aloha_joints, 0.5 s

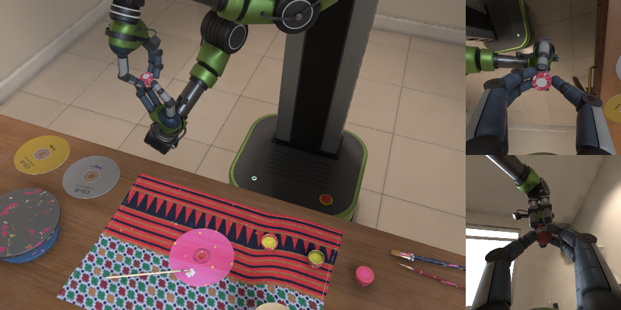R joints 21 5 51 145 -113 -101, 437 -320 92, 10 -19 98, -32 -94 -15, 14, tips 0 -18 144, 12 11 145, -12 15 146. L joints -59 51 63 -23 -93 -144, 446 -323 117, -14 14 -98, 95 -27 -18, 25, tips 0 20 145, 12 -19 146, -12 -25 146. Torso joints 465. Camera 1110 140 702, -64 -24 -73, -36 93 1
[-1.034, 0.885, 1.094, -0.404, -1.623, -2.520, 0.20, 0.000, 0.020, 0.145, 0.012, -0.019, 0.146, -0.012, -0.025, 0.146, 0.374, 0.092, 0.885, 2.525, -1.977, -1.765, 0.11, 0.000, -0.018, 0.144, 0.012, 0.011, 0.145, -0.012, 0.015, 0.146, 0.465]

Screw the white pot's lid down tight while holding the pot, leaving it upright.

[-1.032, 0.877, 1.107, -0.380, -1.609, -2.556, 0.06, 0.000, -0.001, 0.137, 0.012, -0.004, 0.140, -0.012, -0.009, 0.141, 0.374, 0.092, 0.886, 2.523, -1.976, -1.764, 0.00, 0.000, 0.006, 0.134, 0.012, -0.006, 0.137, -0.012, -0.004, 0.138, 0.465]
